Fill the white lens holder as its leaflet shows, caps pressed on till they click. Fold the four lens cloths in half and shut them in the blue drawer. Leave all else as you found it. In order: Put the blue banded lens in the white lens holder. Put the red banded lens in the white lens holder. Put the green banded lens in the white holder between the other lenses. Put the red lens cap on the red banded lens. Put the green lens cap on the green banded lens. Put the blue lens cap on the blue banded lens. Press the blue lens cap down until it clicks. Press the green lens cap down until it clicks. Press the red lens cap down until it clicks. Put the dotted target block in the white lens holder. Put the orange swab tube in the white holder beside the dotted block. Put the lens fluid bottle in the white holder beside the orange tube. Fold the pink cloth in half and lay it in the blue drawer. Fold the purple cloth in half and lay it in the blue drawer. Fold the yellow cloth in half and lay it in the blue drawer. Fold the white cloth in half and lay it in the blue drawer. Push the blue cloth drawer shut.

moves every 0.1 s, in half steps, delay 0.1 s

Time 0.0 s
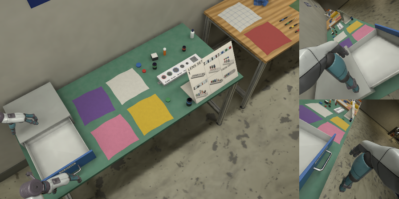C558 R365886354500600500587500550119t521486652i530630654m506630655e365866232 L290874440500600499413500451119t522514652i530370654m506370654e178889445

hold
R500496500e499506504 L500496500
R500486500e496516510 L500486500e500488500
R500472500e494516514 L499472499e501478499
R499462499e491506517 L499462499e500466497
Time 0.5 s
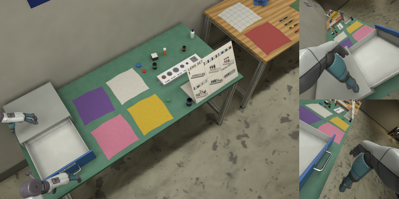C558 R365884354500600500587500550119t521486652i530630654m506630655e365868233 L290873440500600499413500451119t522514652i530370654m506370654e178888445

R499452499e490494515 L500452500e500458497
R499444501e490486518 L500442500501500499500e504452499
R499444501e491484520 L500442500e507454499
R500450500500500497500e491480514 L500450500e506458497
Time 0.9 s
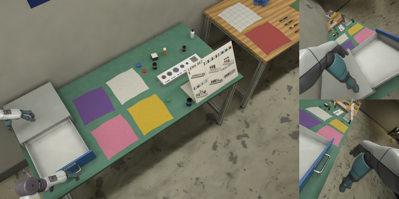C558 R364873354500600501587500550119t521486652i530630654m506630655e363867236 L290861440501600500413501451119t522514652i530370654m506370654e179879445

R500452500e491476511 L500454500e504458499
R500456500e493474510 L500456500e501458499
R500460500e491476508 L500458500e501462499
R500460500e491474508 L500458500e500462497
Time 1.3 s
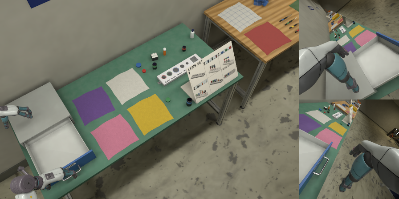C558 R364863353501600501587499550119t521486652i530630654m506630655e361863239 L290852440500600500413500451119t522514652i530370654m506370654e180870445

R500456500e491472508 L500456500e500458497
R500456500e490472507 L500458500e497458497
R499456501e490470507 L500456500e499458496
R500452500e489468508 L500452500e500454497
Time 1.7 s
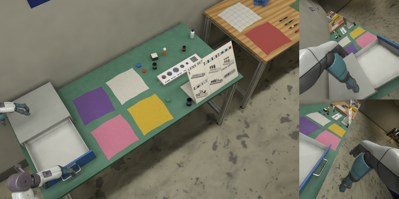C558 R364854353501600501587499550119t521486652i530630654m506630655e360857240 L290843440501600500413501451119t522514652i530370654m506370654e180862444

R500454500e489470508 L500454500e499454496
R500458500e487474507 L500456500e496456496
R501458501e484476510 L500458500e497456494
R500466500e483478508 L500464500e493458493
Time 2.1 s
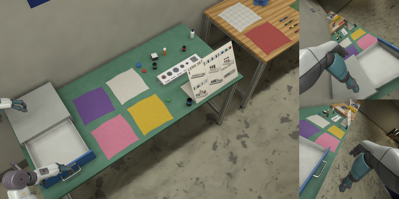C558 R364844353501600501587499549119t521486652i530630654m506630655e357851242 L290833440501600500413501451119t522514652i530370654m506370654e180852443

R500478500e482486504 L500476500e489462491
R500492500499500501500e483504508 L501492501499500501500e492480494
R501502501e489514511 L501502501
hold
